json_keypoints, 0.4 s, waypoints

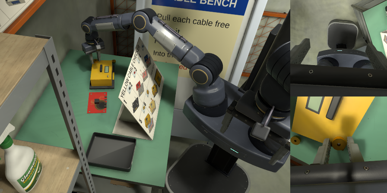R 175 -802 82, 0 0 -100, 96 -26 -1, 32. L 437 90 510, 0 0 -100, 0 -100 0, 110. Base. Camera 828 98 987, -52 -42 -74, -66 75 4
{"right": {"points": [175.4, -802.3, 202.3, 149.7, -794.9, 82.5, 199.9, -808.6, 82.2]}, "left": {"points": [436.9, 90.3, 630.1, 436.6, 25.4, 510.0, 436.6, 155.4, 510.2]}, "base": [0.0, 0.0, 0.000]}

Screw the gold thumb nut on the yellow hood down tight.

{"right": {"points": [176.1, -802.4, 202.2, 165.7, -799.1, 82.3, 185.1, -804.4, 82.1]}, "left": {"points": [436.9, 90.1, 630.1, 436.6, 25.4, 510.0, 436.6, 155.4, 510.3]}}
